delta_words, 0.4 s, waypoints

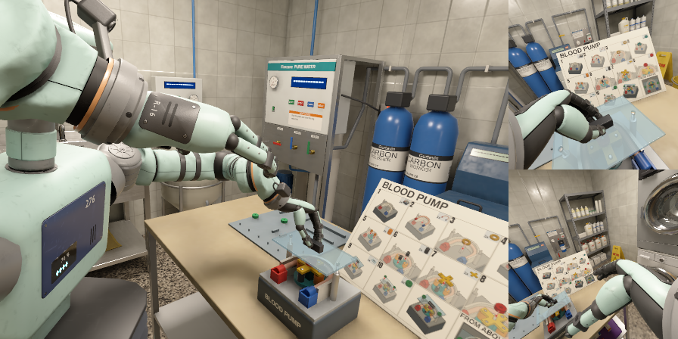R -28 79 318, 22 56 80, 96 4 -29, 81, tips 13 -10 103, 18 89 104, 3 90 105. L 148 336 602, 32 87 -38, -78 1 -62, 8, tips 13 -29 105, 20 -49 106, 4 -50 105. Base. Camera 516, 1 28 96, 100 -5 0

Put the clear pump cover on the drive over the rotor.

R right 0 L down 10 close 8t503476489i498514495m500510495 B500500500
